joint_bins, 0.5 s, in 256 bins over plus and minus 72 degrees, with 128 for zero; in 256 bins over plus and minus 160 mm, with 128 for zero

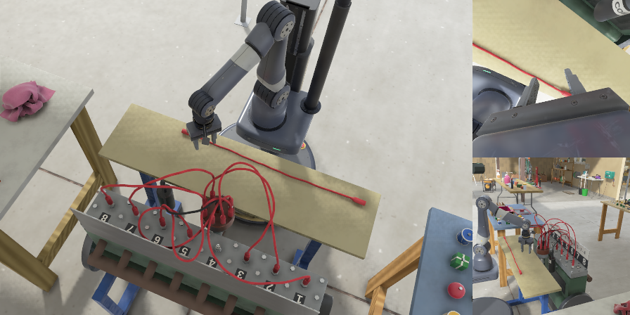R joints 25 11 100 2 68 -71, 378 -137 121, 2 3 -100, 72 -69 0, 55. Torso joints 375. Base. Camera 1100 217 1419, -47 -15 -87, -37 93 4

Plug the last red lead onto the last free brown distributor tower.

120 131 133 98 127 126 126 128 128 128 128
